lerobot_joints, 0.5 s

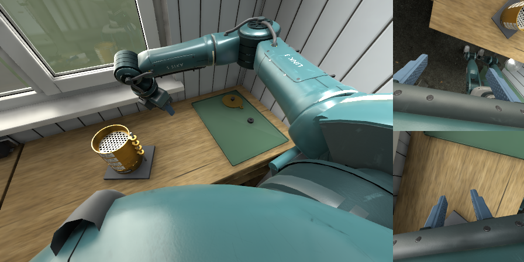R joints 93 25 -99 93 -105 99 136, 502 -149 1030, 16 -37 -91, -93 -38 -1, 44. L joints 142 68 -108 105 -62 114 -140, 355 349 1277, 0 0 -100, 0 -100 0, 110. Torso joints 474. Base. Head -31 51. Camera 95 -39 1396, 55 -32 -77, -51 -86 0
{"right_j1.pos": 93.2, "right_j2.pos": 24.7, "right_j3.pos": -99.3, "right_j4.pos": 93.5, "right_j5.pos": -104.5, "right_j6.pos": 98.9, "right_j7.pos": 136.2, "right_grip.pos": 40, "left_j1.pos": 142.4, "left_j2.pos": 67.8, "left_j3.pos": -108.0, "left_j4.pos": 104.9, "left_j5.pos": -62.4, "left_j6.pos": 114.5, "left_j7.pos": -139.9, "left_grip.pos": 100, "t1.pos": 473.7, "forward.pos": 0.0, "left.pos": 0.0, "turn_left.pos": 0.0, "pan.pos": -30.6, "tilt.pos": 50.5}

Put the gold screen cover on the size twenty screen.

{"right_j1.pos": 95.4, "right_j2.pos": 38.8, "right_j3.pos": -103.9, "right_j4.pos": 92.9, "right_j5.pos": -108.3, "right_j6.pos": 93.2, "right_j7.pos": 123.6, "right_grip.pos": 40, "left_j1.pos": 142.7, "left_j2.pos": 67.2, "left_j3.pos": -107.8, "left_j4.pos": 104.1, "left_j5.pos": -62.1, "left_j6.pos": 115.0, "left_j7.pos": -140.1, "left_grip.pos": 100, "t1.pos": 468.4, "forward.pos": 0.1, "left.pos": 0.0, "turn_left.pos": 0.0, "pan.pos": -30.5, "tilt.pos": 50.5}
